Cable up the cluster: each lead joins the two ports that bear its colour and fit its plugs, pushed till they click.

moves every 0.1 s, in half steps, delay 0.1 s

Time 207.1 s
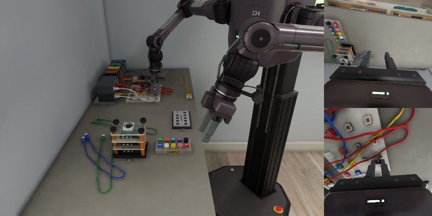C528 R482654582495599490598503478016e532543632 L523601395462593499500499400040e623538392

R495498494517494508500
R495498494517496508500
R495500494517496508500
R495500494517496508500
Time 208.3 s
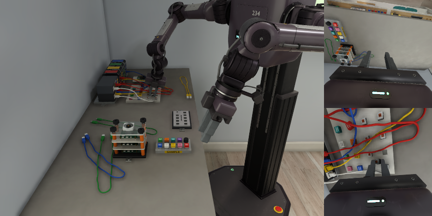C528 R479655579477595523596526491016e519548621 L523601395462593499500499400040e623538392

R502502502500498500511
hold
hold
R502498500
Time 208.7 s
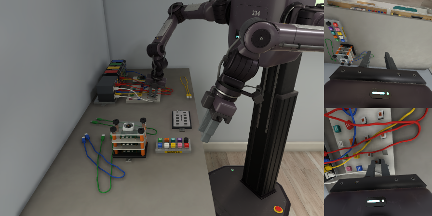C528 R479656579477594523596526492018e519549621 L523601395462593499500499400040e623538392

hold
hold
R502496500
R506484497
R508472495498500498500
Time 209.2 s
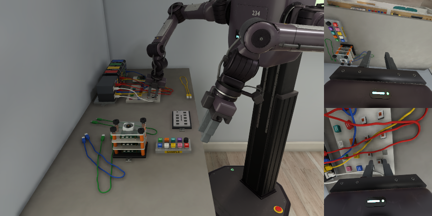C528 R479656579477595523596526492027e519549621 L523601395462593499500499400040e623538392

R506472495493498495500
R504478500487496491500
R504484504485496488500
R500486504485496488500
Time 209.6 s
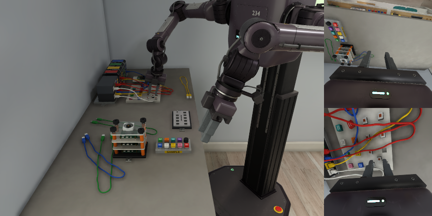C528 R480651578480596518597521492027e522546624 L523601395462593499500499400040e623538392

R500488504483496488500
R500490504483496488500
R500488504485498488500
R500488504485498488500
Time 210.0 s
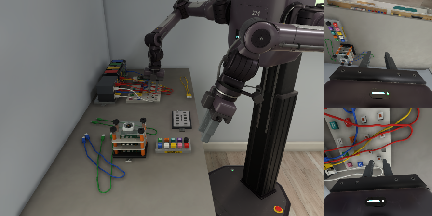C528 R480648579489599505599511493027e527544628 L523601395462593499500499400040e623538392

R502490504485498488500
R502492504487500489500
R502494502493500495500
hold
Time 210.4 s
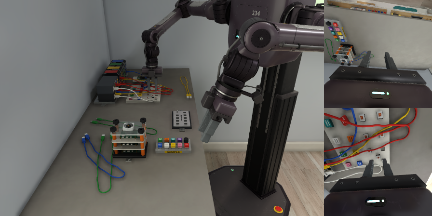C528 R480646579499600493600501493027e529543629 L523601395462593499500499400040e623538392

hold
R502514500504494500497
R502528500508488499500
R502532500510488499500
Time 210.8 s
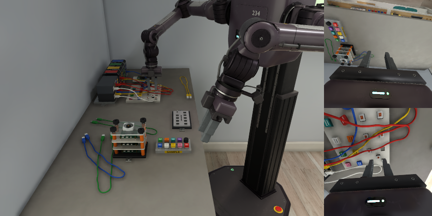C528 R480648579500600495600500496027e527544628 L523601395462593499500499400040e623538392

R502528500508490501500
R504524502504492502500
R504520502502496500500
R502518500e483498488
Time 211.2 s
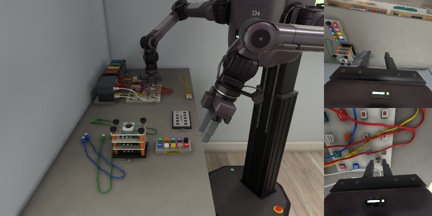C528 R480654579500600500600500503024e524546626 L523601395462593499500499400040e623538392

R502516500e487502487
R500508500500500502500e493502495
hold
hold
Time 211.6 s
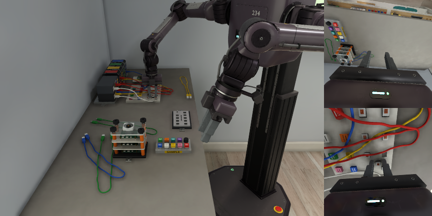C528 R480658579500600500600500503024e522546624 L523601395462593499500499400040e623538392

R502498502500500500488
hold
hold
hold
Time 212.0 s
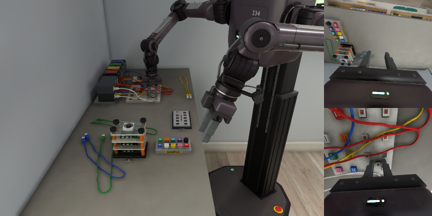C528 R480657579500600500600500504024e522546624 L523601395462593499500499400040e623538392

R502498500
hold
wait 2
R505494506
R509492509500502500500
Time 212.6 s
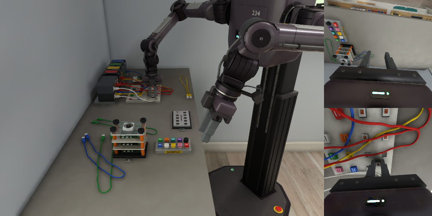C528 R480657579500600500600500504015e522546624 L523601395462593499500499400040e623538392

R514494515500506500500
R516498518500506500500
R516500518500504500500
R516500518500504500500
